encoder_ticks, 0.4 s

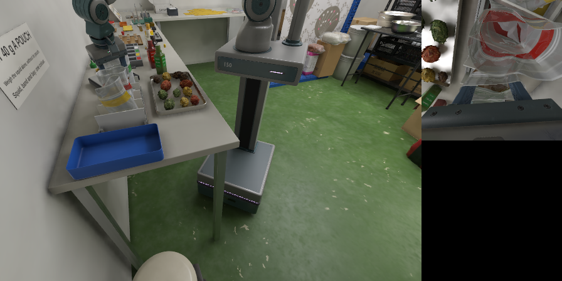R joints 68 53 40 92 -57 61 108, 436 -416 945, -20 -20 -96, 92 -37 -12, 63. Torso joints 602. Base. Camera 938 191 1236, -69 -30 -66, -40 92 0
2823,2651,2507,3095,1398,2744,3278,63,602,0,0,2048

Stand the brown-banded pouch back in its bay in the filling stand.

2823,2651,2507,3096,1397,2744,3279,64,602,0,0,2048
